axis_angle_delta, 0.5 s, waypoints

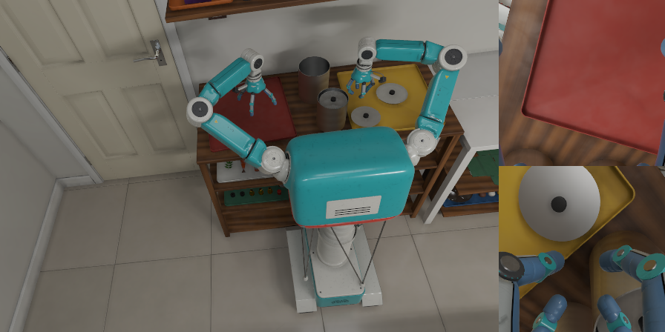R 398 -136 175, 1 0 -100, 1 100 0, 42, tips 0 -28 123, 27 0 123, 0 28 123, -27 0 123. L 399 298 189, -1 0 -100, 34 94 0, 126, tips 0 79 119, 79 0 119, 0 -79 119, -79 0 119. Base. Camera -740 289 1267, 60 5 -80, -6 -99 -11

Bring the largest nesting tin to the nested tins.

right position: 0.1 -5.3 -8.6; rotation: -0.43 0.90 0.03 1.0; gripper: 4.2; thumb: 0.0 0.0 0.0; index: 0.0 0.0 0.0; middle: 0.0 0.0 0.0; ring: -0.1 0.0 0.0
left position: 0.0 0.0 0.0; thumb: 0.0 0.0 0.0; index: 0.0 0.0 0.0; middle: 0.0 0.0 0.0; ring: -0.1 0.0 -0.1
base: 0.0 0.0 0.0
